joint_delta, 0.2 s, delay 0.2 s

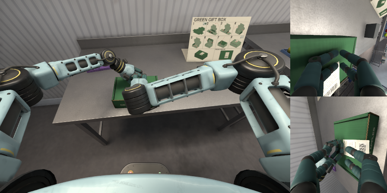R joints 92 14 -100 118 -143 96 107, 469 23 178, 79 -1 -61, -61 0 -79, 32, tips 19 -24 131, 19 24 131, -19 24 131, -19 -24 131. L joints 84 32 -99 74 -56 48 -58, 571 27 101, 8 -67 -74, 8 -73 68, 1, tips 19 10 131, 19 -7 131, -19 -8 130, -19 10 131. Torso joints 671. Base. Head 0 54. Camera 124 0 561, 59 0 -81, 0 -100 0

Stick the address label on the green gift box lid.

R499502499497499496497499t500500500i500500500m500499500r500500500 L493496498492500501495524t500500500i500476504m500477505r500500500 B500500500
